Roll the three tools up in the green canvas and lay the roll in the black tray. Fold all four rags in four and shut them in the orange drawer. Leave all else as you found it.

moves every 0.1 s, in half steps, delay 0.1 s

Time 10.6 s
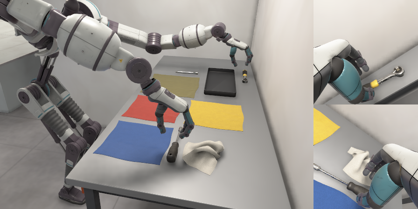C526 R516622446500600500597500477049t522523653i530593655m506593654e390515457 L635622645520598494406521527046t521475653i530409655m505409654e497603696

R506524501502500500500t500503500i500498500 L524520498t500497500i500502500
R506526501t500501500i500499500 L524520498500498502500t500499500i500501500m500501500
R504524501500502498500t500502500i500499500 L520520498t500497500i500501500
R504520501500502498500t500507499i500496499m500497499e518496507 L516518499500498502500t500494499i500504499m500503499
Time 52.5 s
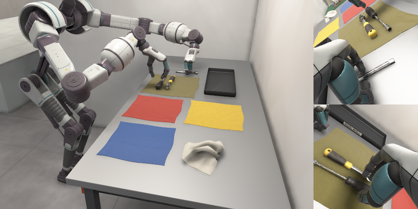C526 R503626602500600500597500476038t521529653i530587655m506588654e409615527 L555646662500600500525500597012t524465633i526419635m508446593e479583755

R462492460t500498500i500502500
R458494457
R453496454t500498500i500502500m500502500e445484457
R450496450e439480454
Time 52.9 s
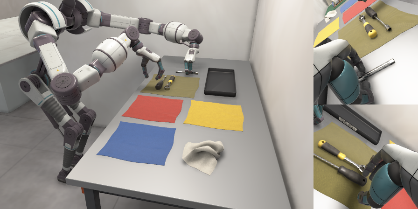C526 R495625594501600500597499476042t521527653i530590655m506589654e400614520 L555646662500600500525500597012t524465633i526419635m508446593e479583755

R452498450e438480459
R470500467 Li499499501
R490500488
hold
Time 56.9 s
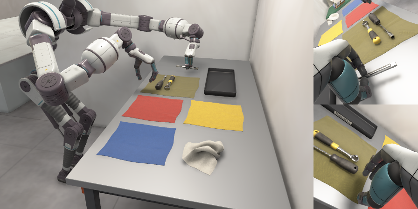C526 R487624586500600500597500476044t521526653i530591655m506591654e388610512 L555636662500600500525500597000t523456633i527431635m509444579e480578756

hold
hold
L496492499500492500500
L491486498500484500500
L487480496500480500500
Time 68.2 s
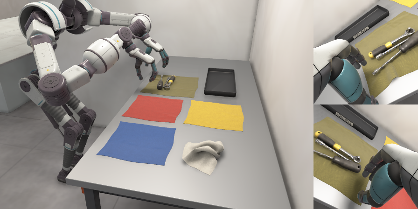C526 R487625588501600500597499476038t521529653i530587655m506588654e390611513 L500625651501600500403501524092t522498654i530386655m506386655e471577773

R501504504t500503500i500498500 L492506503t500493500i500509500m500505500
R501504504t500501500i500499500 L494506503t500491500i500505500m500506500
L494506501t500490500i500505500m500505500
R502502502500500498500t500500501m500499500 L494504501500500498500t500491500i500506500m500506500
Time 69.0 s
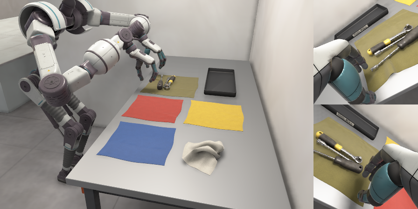C526 R488626590502600500597498476035t521531653i530586655m506586654e390613514 L497628652502600500403502524063t522483654i530400655m506400655e470579774

R500504502t500503500i500499500m500499500 L498508500t500493500i500505500m500508500
R500506502t500506499i500497499m500499500 L498508500t500491500i500506500
R500506500t500501500i500499500m500501500 L498510500t500489500i500506500m500505500
R500506500500500498500m500499500 L498510500500500498500t500496500i500506500m500505500
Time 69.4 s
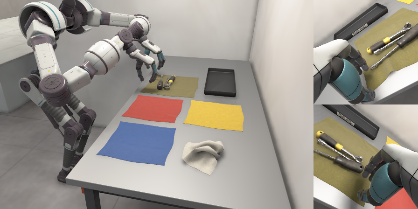C526 R488627590502600500597498476031t522533653i530584654m506585654e390613514 L497629652502600500403502524048t522476654i530407655m506408655e470579774

R500506500 L498512500t500496500i500506500m500505500
R500508500t500498500 L498514500t500500499i500501500m500501500
R502510500t500499500 L500518500t500492498i500504499m500502499
R502512500 L500522500t500499500i500502500m500502500
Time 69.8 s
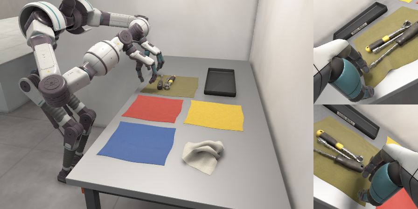C526 R488629590503600500597497476031t521532653i530584655m506584654e389614514 L497632652503600500403503524036t522470653i530414655m506413655e470581775

R502512500 L500524500t500498500i500503500m500502500e498506502
R500514500 L498524500t500492498i500507498m500504499
R500514500 L500518500t500501500i500499500m500501500
R500514500 L500514500
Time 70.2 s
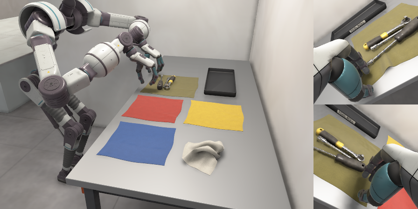C526 R489631590503600500597497476032t521532653i530584655m506584654e388615514 L497636652503600500403503524028t522465652i530418654m506416654e469583775

R500512500 L504506499i500496501
R500512500 L508504499
R500512500 L513502496
R500514500 L517500495
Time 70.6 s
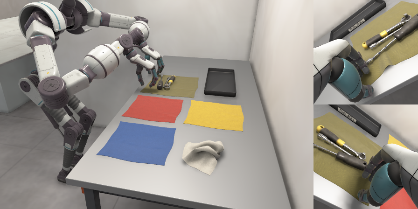C526 R488634590503600499597497476032t521532653i530584655m506584654e387616514 L497638652503600500403503524032t522468653i530416654m506416654e469584775

R500512500 L519500492
R500512500e498498498 L521500494
R500512500 L517502495
R500512500 L512500498
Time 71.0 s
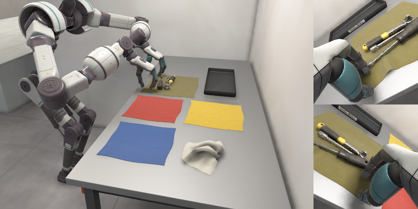C526 R488636590503600499597497476032t521532653i530584655m506584654e386617514 L501639651502600500403502524032t522468653i530416654m506416654e470584773

R500510500 L506502499
R500510500 L502504500
R500510500 L500506500
R500508500 L500506500
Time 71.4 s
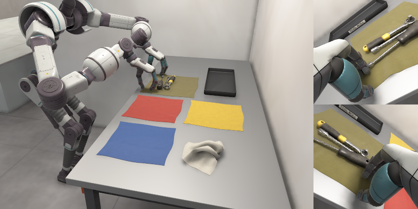C526 R489639590503600499597497476032t521532653i530584655m506584654e386617514 L503639650503600500403503524032t522468653i530416654m506416654e470584773

R500508500 L500508500
R500508500 L500510500
hold
hold
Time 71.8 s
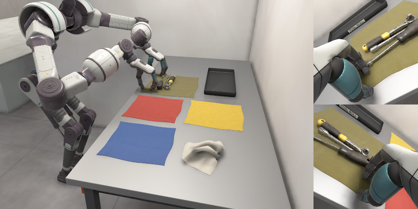C526 R488640590503600500597497476031t521532653i530584655m506584654e385618514 L503640650503600500403503524032t522468653i530416654m506416654e470585773

Lt500500501
Rt500499501
hold
Rt500500501i500498500m500499500 Lt500499500
Rt501505499i500496499 Lt500496499i500502500m500501500
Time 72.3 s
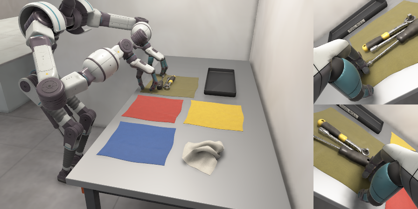C526 R488640590502600500597498476031t521533653i530584655m506584654e385618514 L503640650502600500403502524031t521468653i530416654m506416654e470585773

R504508499t501511497i500492498m500496499 L504506499t501491498i500505499m500503499
Rt502518495i500489497m500494498 Lt501484496i500509498m500505499e500494502
Rt501517495i500490497 L504506499t502481495i500511497m500506498
R504504499t502521493i500487496m500492498 L504504499t502477492i500515495m500508497
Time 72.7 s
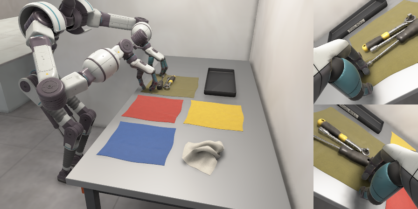C526 R489640590502600500597498476015t522543651i530576653m506580653e385618514 L503640650502600500403502524019t522460652i530421653m506419654e470585773

Rt502517494i500489497m500493499 Lt502481493i500513496m500508498
R502500500t501510496 L502500500t501490496i500508498
Rt501507498m500496500 Lt501493498m500503500
R504500497t501505499i499493498 L504500499t501494499m500502500
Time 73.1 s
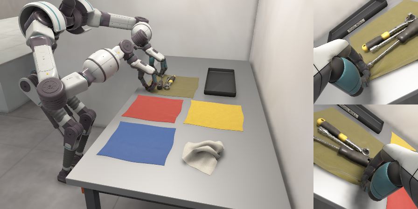C526 R489640590503600499597497476000t522557647i530569651m506572652e385618515 L503641650503600500403503524000t523443647i530430651m506428651e470584773

Rt501503500i499494499 Lt501495499i499507498
Rt501501500i500495499m500499500 Lt501497500i500506499m500501501
R504502499t502509497i500490497m500497499 L504500499t502490497i500511497m500503500
R508502499t503519492i500484494m500494498 L508500497t503482492i500516494m500506498
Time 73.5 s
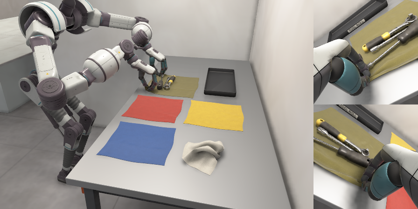C526 R490640589503600500597497476000t522555649i529569652m506570652e385617515 L504641650503600500403503524000t522444648i530430652m506430651e470584773

R508502499 L508502497t503481491i499517493m500507498
Rt503520491i499484493m501494498 L506502499t503481491i499518493
Ri498484493m501493498 Lm500504499
Rt503520491i498483493 Lt503481491m500504498
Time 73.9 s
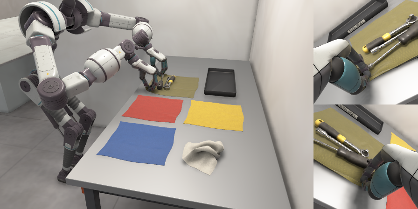C526 R491640589503600500597497476000t522556649i531568652m506569652e386618515 L505641650503600500403503524000t522442648i531431653m506435651e470584772

Lt503480491i498519492m500505498
Rt504521490i500482492m500493497
Rt504522490
Rm501493497 Lt503480490m501504499
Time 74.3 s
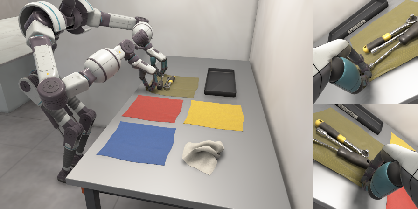C526 R491640589503600500597497476000t521556649i528568653m506568652e386618515 L505640650503600500403503524000t522441649i532432653m506436651e470584772

Ri502481492
Rm501492497 Li497520492
Lt503479490
Rt503522489 Lm500504498
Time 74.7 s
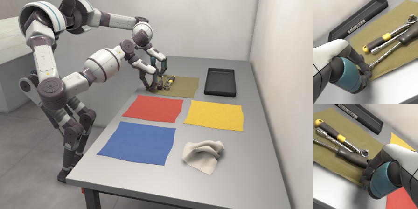C526 R491640589503600500597497476000t522556649i532567653m506568653e386618515 L505640650503600500403503524000t522441649i533432654m507437651e470584772

Rt503523489 Li496520491
Lt503478489
Lm500504498
hold
Rm500492496
R502500500500500502500 L500500500500500502500
R502492500501500504500 L502492500501500504500
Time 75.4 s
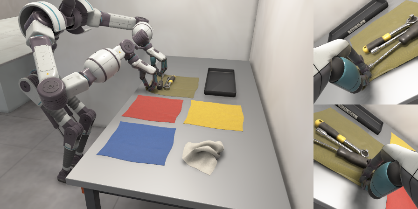C526 R491640589503600500597497476000t523556649i532567653m506568653e386618515 L505640650503600500403503524000t521441649i531432654m506438651e470584772

R502482500501500506500 L504482499501500506500
R504478499501500506500 L504476499501500506500
R504478499501500506500 L504478499501500506500
R506478497501500506500 L506480499501500506500
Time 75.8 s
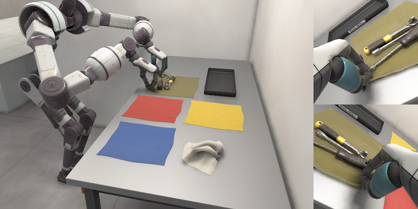C526 R491637589500600500597501476000t523557649i532567653m506567653e388616515 L506637650499600500403499524000t521441649i531432654m506438651e471582772

R508480497501500506500 L509480496501500506500
R509482496501500508500 L511482496501500508500
R512482498501500508500 L513482496503500508500
R516482497502500510500 L518482497503500508500e510480490
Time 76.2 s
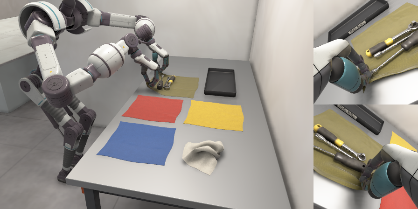C526 R492633589495600501597505476000t523557649i532567653m506567653e392615516 L507633649495600501403495524000t521441649i531432654m506438651e472580770

R517484495502500510500 L521484494502500510500i498521490
R521486492502500510500 L523486494502500510500
R521490494502500510500 L523490494502500510500
R523494494502500510500 L523494494502500510500i501522490
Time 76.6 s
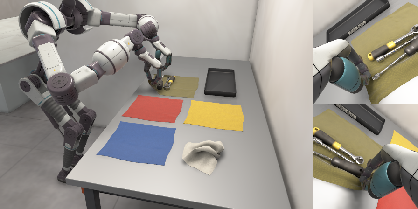C526 R495630588488599503596512476000t523557649i532567653m506567653e397613518 L511630648488599503404488524000t521441649i528431654m506438651e474577768

R523496494504500509500e524486508 L523496494504500509500
R525498491504500509500 L525496493504500509500t504480490i500521491m500503499
R527496491502500510500 L527496491502500510500t502487494i498515494m500501500
R529500493502500510500 L529500491502500512500t501494497i499511496m499498501
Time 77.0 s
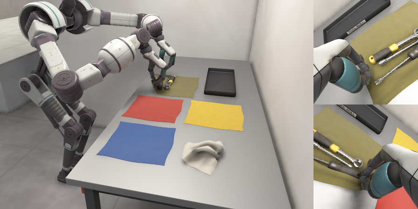C526 R500629586481598505595520477000t523557649i532567653m506567653e403610520 L515629647481598505405480523000t522441649i531431654m506438651e476576764

R527500493501500508500 L525500493502500510500t501501499i501506498m499496502
L515500495t499508502i501501500m499494503
R504498499500500502500 Lt499509502i500499501
hold
